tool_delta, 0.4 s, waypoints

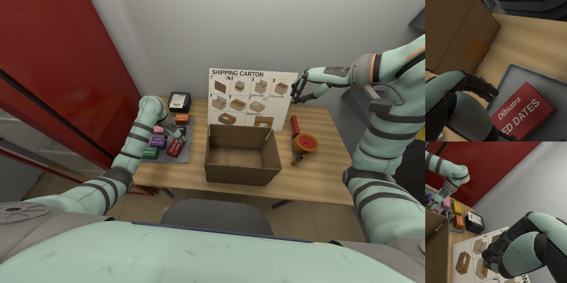R 223 259 305, -20 97 17, -74 -26 62, 0, tips 10 34 103, 18 39 104, 3 41 105. L -186 568 374, -24 97 9, -91 -26 33, 69, tips 13 1 105, 17 -81 106, 3 -81 105. Base. Camera 646, 0 84 55, 100 0 0

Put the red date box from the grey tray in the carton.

R500500500t500501500i500501500m500500499 L500496515500500500494t500497500i500503500m500504500 B500500500
